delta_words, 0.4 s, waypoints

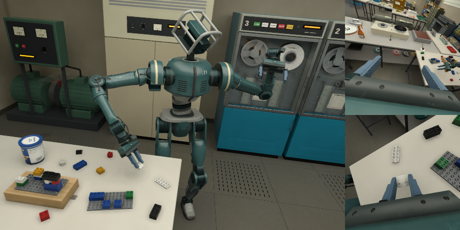R -117 734 913, 55 79 -27, -44 0 -90, 30. L 537 305 1127, -26 43 -86, -96 -3 28, 110. Base. Camera 818, 3 44 90, 100 -7 0

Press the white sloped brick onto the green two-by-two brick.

R left 9 up 11 near 70 cw 26 close 30 L right 0 B500500500
